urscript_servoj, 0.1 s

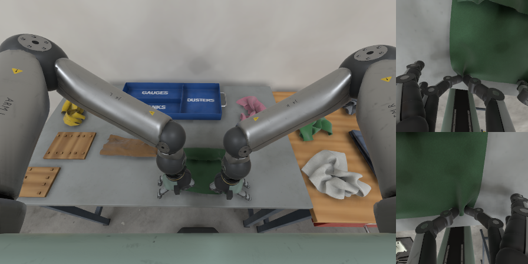R joints 93 20 -125 129 -59 -18 -74, 317 -98 16, -1 2 -100, -6 -100 -2, 8, tips 0 -14 142, 23 93 137, 0 11 144, -23 92 137. L joints 96 15 -122 128 -61 -14 -68, 322 64 36, -1 -2 -100, 8 -100 2, 0, tips 0 11 144, 23 -78 145, 0 -6 143, -23 -77 145. Torso joints 809. Base. Head 0 54. Camera 128 0 666, 58 0 -81, 0 -100 0
servoj([1.6285, 0.3545, -2.1881, 2.2500, -1.0349, -0.3170, -1.2954]) # right
rq_move(239) # right
set_thumb([0.000, -0.014, 0.142]) # right
set_index([0.023, 0.093, 0.137]) # right
set_middle([0.000, 0.011, 0.144]) # right
set_ring([-0.023, 0.092, 0.137]) # right
servoj([1.6686, 0.2643, -2.1260, 2.2269, -1.0647, -0.2368, -1.1851]) # left
rq_move(255) # left
set_thumb([0.000, 0.011, 0.144]) # left
set_index([0.023, -0.078, 0.145]) # left
set_middle([0.000, -0.006, 0.143]) # left
set_ring([-0.023, -0.077, 0.145]) # left
set_torso([0.809])
set_base([0.000, 0.000, 0.0000])
set_head([-0.0007, 0.9487])

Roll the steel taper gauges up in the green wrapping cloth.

servoj([1.6276, 0.3516, -2.1884, 2.2467, -1.0335, -0.3155, -1.3076]) # right
rq_move(208) # right
set_thumb([0.000, -0.022, 0.145]) # right
set_index([0.023, 0.102, 0.130]) # right
set_middle([0.000, 0.020, 0.146]) # right
set_ring([-0.023, 0.102, 0.129]) # right
servoj([1.6684, 0.2644, -2.1260, 2.2260, -1.0645, -0.2361, -1.1860]) # left
set_thumb([0.000, -0.001, 0.138]) # left
set_middle([0.000, 0.009, 0.136]) # left
set_ring([-0.023, -0.078, 0.146]) # left
set_head([-0.0026, 0.9487])
